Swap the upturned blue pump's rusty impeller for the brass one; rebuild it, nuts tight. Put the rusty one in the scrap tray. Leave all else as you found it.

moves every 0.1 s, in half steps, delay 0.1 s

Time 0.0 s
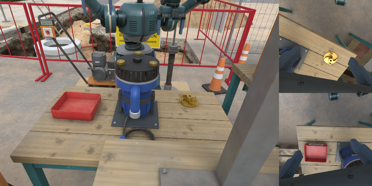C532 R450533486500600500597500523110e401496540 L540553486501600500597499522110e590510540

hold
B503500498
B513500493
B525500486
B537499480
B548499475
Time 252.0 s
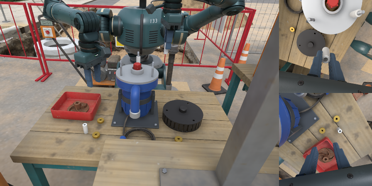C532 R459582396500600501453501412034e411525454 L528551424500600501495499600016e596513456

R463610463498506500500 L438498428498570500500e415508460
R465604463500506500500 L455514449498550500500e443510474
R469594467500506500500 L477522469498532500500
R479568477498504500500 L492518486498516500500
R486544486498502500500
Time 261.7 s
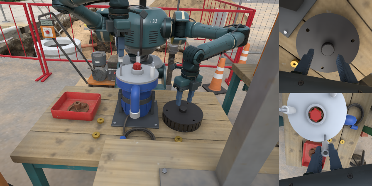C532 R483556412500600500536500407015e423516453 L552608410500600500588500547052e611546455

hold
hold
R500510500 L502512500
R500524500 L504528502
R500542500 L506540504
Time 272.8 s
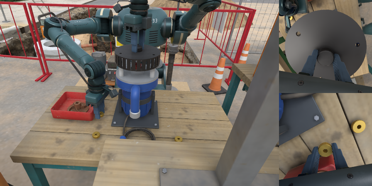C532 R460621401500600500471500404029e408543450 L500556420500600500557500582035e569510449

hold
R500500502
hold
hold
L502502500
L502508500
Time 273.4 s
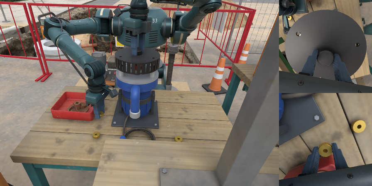C532 R460621402500600500471500404029e408544450 L500557420500600500557500582035e569510449

L500512500
L500510502
L500510502
L500510500
L500508500
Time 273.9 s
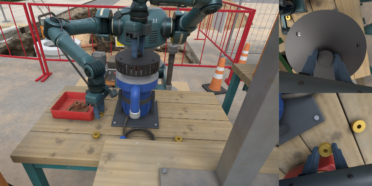C532 R460621402500600500471500404029e408543450 L500560420500600500557500582035e569511448

hold
hold
L500500500
L500508500
L500518500
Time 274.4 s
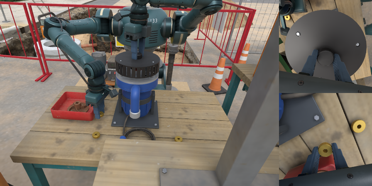C532 R460621402500600500471500404029e408544450 L500561420500600500557500582035e570512448

L500520500
L500516500
L500508500
hold
hold
L500502500500500500517
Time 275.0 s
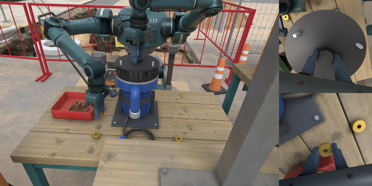C532 R460621402500600500471500404029e408543450 L500565420500600500557500582035e570513447

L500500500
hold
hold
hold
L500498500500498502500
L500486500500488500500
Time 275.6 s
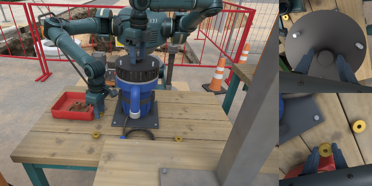C532 R460621402500600500471500404029e408544450 L500565420500600500557500582052e570514447

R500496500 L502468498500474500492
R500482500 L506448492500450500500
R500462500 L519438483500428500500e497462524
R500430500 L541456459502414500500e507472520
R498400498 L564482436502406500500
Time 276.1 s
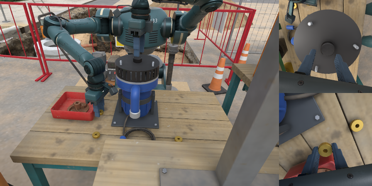C532 R460617402500600500471500404029e408542451 L502555418500600500525500597044e569508450

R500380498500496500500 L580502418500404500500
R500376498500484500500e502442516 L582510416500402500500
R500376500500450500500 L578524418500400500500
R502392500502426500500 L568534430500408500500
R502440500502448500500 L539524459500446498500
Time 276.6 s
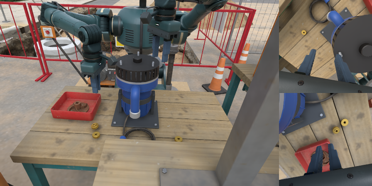C532 R460583402500600499496499400005e407527455 L524556395499600500432499573044e575510450

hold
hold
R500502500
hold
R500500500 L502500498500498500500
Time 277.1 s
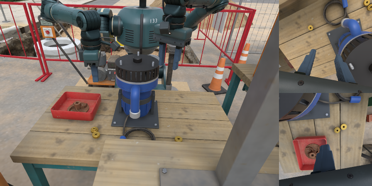C532 R460579402500600500511500401000e408526455 L527558392500600500422500562044e575511449

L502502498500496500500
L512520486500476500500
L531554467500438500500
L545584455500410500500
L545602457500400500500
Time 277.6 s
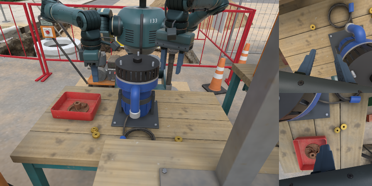C532 R460579402500600500511500401000e408526455 L530563389500600500410500543044e575513448

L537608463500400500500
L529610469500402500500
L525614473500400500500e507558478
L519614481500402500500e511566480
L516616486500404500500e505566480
